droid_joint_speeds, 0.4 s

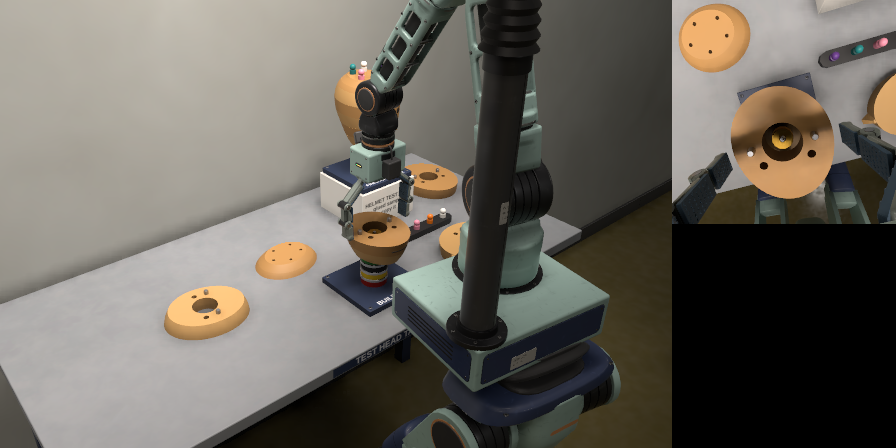R joints 6 9 15 138 -5 33 4, 339 43 151, 1 0 -100, 15 -99 0, 138. Torso joints 341. Base. Camera -661 691 851, 76 -42 -50, -49 -87 -1

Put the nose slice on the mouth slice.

[0.30, -0.27, -0.25, 0.00, 0.17, 0.26, -0.06, 0.11, 0.000, 0.000, 0.000, 0.000]
